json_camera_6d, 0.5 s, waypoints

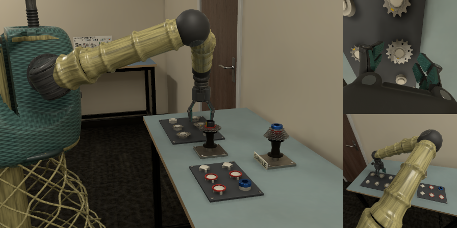R 138 19 1732, 2 96 29, 99 2 -14, 83. Base. Camera 564, -3 -96 -28
{"arm": {"position": [0.138, 0.019, 1.732], "rotation": [0.141, -0.288, 0.947, 0.990, 0.025, -0.139], "gripper": 0.083}, "base": [0.000, 0.000, 0.000]}

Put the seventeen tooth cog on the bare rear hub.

{"arm": {"position": [0.138, 0.040, 1.739], "rotation": [0.142, -0.289, 0.947, 0.990, 0.024, -0.141], "gripper": 0.079}, "base": [0.000, 0.000, 0.000]}
